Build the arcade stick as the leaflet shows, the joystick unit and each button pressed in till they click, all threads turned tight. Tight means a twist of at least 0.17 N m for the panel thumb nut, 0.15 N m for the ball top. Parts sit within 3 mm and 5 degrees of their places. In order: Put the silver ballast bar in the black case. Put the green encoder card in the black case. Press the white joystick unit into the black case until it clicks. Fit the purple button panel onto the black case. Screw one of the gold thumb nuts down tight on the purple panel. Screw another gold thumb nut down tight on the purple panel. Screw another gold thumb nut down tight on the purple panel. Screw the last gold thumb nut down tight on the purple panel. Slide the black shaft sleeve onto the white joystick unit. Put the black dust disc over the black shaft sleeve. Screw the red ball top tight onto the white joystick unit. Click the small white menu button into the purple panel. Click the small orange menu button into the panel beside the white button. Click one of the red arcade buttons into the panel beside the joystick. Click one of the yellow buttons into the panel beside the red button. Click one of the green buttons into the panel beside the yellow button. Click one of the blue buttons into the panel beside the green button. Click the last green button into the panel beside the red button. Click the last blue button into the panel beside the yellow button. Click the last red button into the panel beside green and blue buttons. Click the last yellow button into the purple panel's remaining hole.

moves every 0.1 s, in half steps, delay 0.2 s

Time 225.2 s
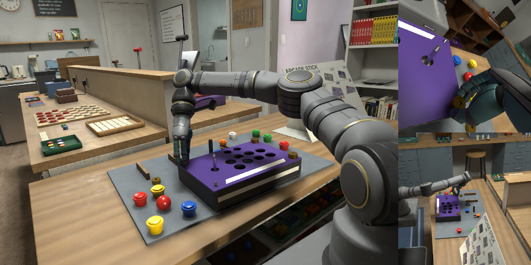C518 R487570408500600499474499403020t513523604i520555605m505555605e557529387

R504500499502612500500t501510498
R504500499500632500500
R504500499500644502500
R504500497498648502500e571404434
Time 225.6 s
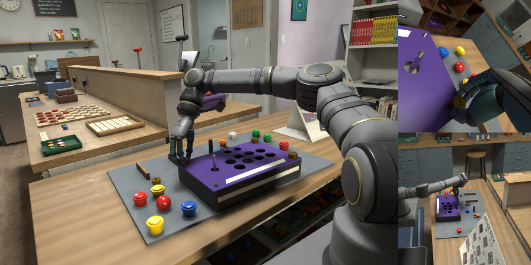C518 R487570408501600501430502429019t512523604i521554606m506555605e572524386

R504500497501648504500
R504500497501640504500t502509497i499495498
R506502497501626504500t502508498m500497499
R508502497500614502500t503508498i499497499m500498499
